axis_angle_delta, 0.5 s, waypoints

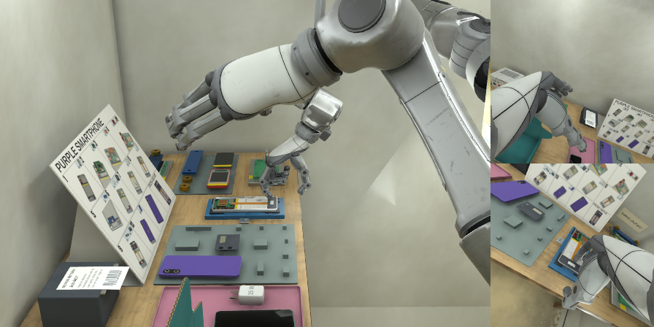R 490 -358 46, -7 7 -100, 100 -5 -7, 39, tips 13 14 126, 17 92 130, 7 47 80, -11 43 71. L 612 264 442, 33 -71 -62, -89 -45 5, 104, tips 9 10 133, 25 -112 135, 7 -113 135, -11 -113 131. Base. Camera 580 985 653, 1 -93 -36, -100 1 -4

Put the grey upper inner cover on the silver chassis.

right position: 0.0 0.0 0.2; rotation: -0.17 0.99 0.01 0.2; gripper: 3.7; thumb: 0.0 0.0 0.0; index: 0.0 -0.5 -0.2; middle: 0.0 0.0 -0.1; ring: 0.0 0.0 0.0
left position: 0.0 0.0 0.0; rotation: -0.98 -0.16 -0.13 0.1
base: 0.0 0.0 0.0
